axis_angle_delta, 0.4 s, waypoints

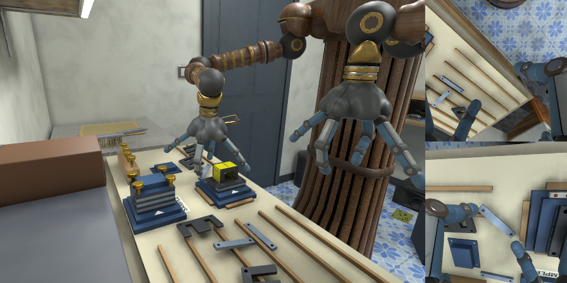R 628 -19 62, -2 -17 -99, 68 72 -14, 88, tips 0 -54 179, 146 0 157, 0 54 179, -146 0 157. L 463 366 185, 0 0 -100, -100 -6 0, 88, tips 0 54 179, 146 0 157, 0 -54 179, -146 0 158. Camera 951 688 391, -42 -85 -31, -90 44 2

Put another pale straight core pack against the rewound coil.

right position: 0.1 0.1 -1.6; rotation: -0.16 -0.96 -0.24 0.1; thumb: 0.0 0.0 0.0; index: 0.0 0.0 0.0; middle: 0.0 0.0 0.0; ring: 0.0 0.0 0.0
left position: 0.0 0.0 0.0; rotation: 0.87 0.48 0.11 0.1; gripper: 8.8; thumb: 0.0 0.0 0.0; index: 0.0 0.0 0.0; middle: 0.0 0.0 0.0; ring: 0.0 0.0 0.0
